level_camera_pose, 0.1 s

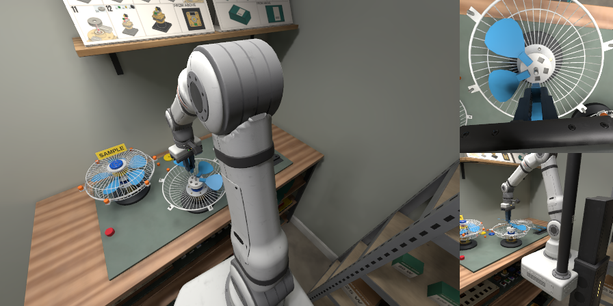R -159 510 482, 0 100 0, -69 0 -72, 13. Base. Camera 707, 0 67 74, 100 0 0
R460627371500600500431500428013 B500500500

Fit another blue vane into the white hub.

R459630370500600500432500426000
